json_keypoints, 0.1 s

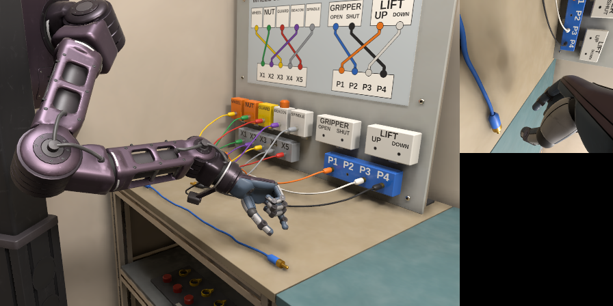R 36 -537 64, -46 -63 -63, 83 -56 -5, 17, tips 12 19 104, 13 60 105, 5 36 62, -8 34 56, -18 33 50. Base. Camera -652 -627 408, 93 25 -28, 26 -97 1
{"arm": {"points": [91.8, -461.8, 139.4, 21.2, -526.7, 65.0, 51.7, -547.4, 63.2], "thumb": [12.4, 18.7, 104.2], "index": [13.2, 60.1, 105.0], "middle": [5.1, 36.4, 62.1], "ring": [-8.3, 33.9, 56.0], "little": [-17.6, 33.1, 50.0]}, "base": [0.0, 0.0, 0.000]}

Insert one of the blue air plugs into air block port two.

{"arm": {"points": [66.4, -461.4, 131.4, -2.4, -523.2, 52.7, 27.5, -545.1, 52.4], "index": [13.2, 59.9, 105.0], "middle": [5.0, 36.5, 62.3], "ring": [-8.4, 33.3, 55.8], "little": [-17.0, 33.3, 49.3]}}
